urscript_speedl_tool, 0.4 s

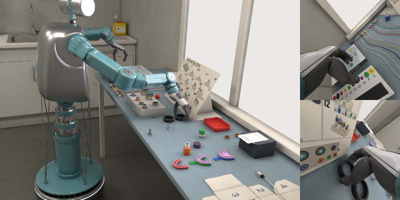R 198 699 1575, 0 100 0, 66 0 -75, 58, tips 15 8 125, 24 81 126, 7 80 126. L -209 550 2252, 0 100 0, -93 0 -37, 54, tips 15 -12 124, 24 -81 125, 6 -81 125. Base. Camera 716, 1 36 93, 100 -3 0

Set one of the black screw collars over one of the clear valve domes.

speedl(in_tool([0.000, 0.000, 0.000, 0.00, 0.00, 0.00]), a=5) # right
rq_move(147) # right
set_thumb([0.000, 0.014, 0.000]) # right
set_index([-0.002, -0.010, 0.000]) # right
set_middle([0.000, -0.009, -0.002]) # right
speedl(in_tool([0.000, 0.000, 0.000, 0.00, 0.00, 0.00]), a=5) # left
rq_move(112) # left
set_thumb([0.000, 0.000, 0.000]) # left
set_index([0.000, 0.000, 0.000]) # left
set_middle([0.000, 0.000, 0.000]) # left
set_base([0.000, 0.000, 0.000])
